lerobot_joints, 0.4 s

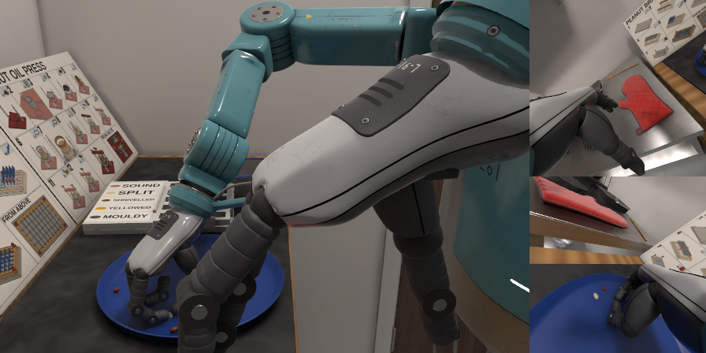R joints 101 36 -119 103 50 -33 70, 530 -91 11, -5 15 -99, 90 44 2, 0, tips 18 36 106, 19 54 108, 7 43 70. L joints 77 56 -41 132 66 -106 60, 446 244 237, 0 0 -100, -100 0 0, 96, tips 15 12 123, 21 -106 124, 4 -106 125. Torso joints 281. Base. Camera 517 422 391, -20 -92 -35, -98 21 0
{"right_j1.pos": 101.1, "right_j2.pos": 36.0, "right_j3.pos": -118.9, "right_j4.pos": 103.0, "right_j5.pos": 50.4, "right_j6.pos": -32.7, "right_j7.pos": 69.6, "right_grip.pos": 0, "right_thumb_x.pos": 17.6, "right_thumb_y.pos": 36.2, "right_thumb_z.pos": 105.7, "right_index_x.pos": 18.8, "right_index_y.pos": 54.4, "right_index_z.pos": 107.8, "right_middle_x.pos": 6.8, "right_middle_y.pos": 43.4, "right_middle_z.pos": 69.6, "left_j1.pos": 77.5, "left_j2.pos": 55.8, "left_j3.pos": -41.1, "left_j4.pos": 132.3, "left_j5.pos": 65.8, "left_j6.pos": -105.9, "left_j7.pos": 59.7, "left_grip.pos": 100, "left_thumb_x.pos": 15.2, "left_thumb_y.pos": 12.0, "left_thumb_z.pos": 123.1, "left_index_x.pos": 21.2, "left_index_y.pos": -105.7, "left_index_z.pos": 124.2, "left_middle_x.pos": 4.1, "left_middle_y.pos": -106.2, "left_middle_z.pos": 125.3, "t1.pos": 281.2, "forward.pos": 0.0, "left.pos": 0.0, "turn_left.pos": 0.0}

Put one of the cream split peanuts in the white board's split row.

{"right_j1.pos": 103.6, "right_j2.pos": 35.9, "right_j3.pos": -120.3, "right_j4.pos": 104.0, "right_j5.pos": 52.1, "right_j6.pos": -32.6, "right_j7.pos": 69.8, "right_grip.pos": 0, "right_thumb_x.pos": 17.7, "right_thumb_y.pos": 38.5, "right_thumb_z.pos": 104.8, "right_index_x.pos": 18.7, "right_index_y.pos": 51.9, "right_index_z.pos": 106.9, "right_middle_x.pos": 6.8, "right_middle_y.pos": 44.4, "right_middle_z.pos": 66.1, "left_j1.pos": 77.5, "left_j2.pos": 55.8, "left_j3.pos": -41.1, "left_j4.pos": 132.3, "left_j5.pos": 65.8, "left_j6.pos": -106.0, "left_j7.pos": 59.7, "left_grip.pos": 100, "left_thumb_x.pos": 15.2, "left_thumb_y.pos": 12.0, "left_thumb_z.pos": 123.1, "left_index_x.pos": 21.2, "left_index_y.pos": -105.7, "left_index_z.pos": 124.2, "left_middle_x.pos": 4.1, "left_middle_y.pos": -106.2, "left_middle_z.pos": 125.3, "t1.pos": 281.0, "forward.pos": -0.2, "left.pos": -0.2, "turn_left.pos": 0.0}
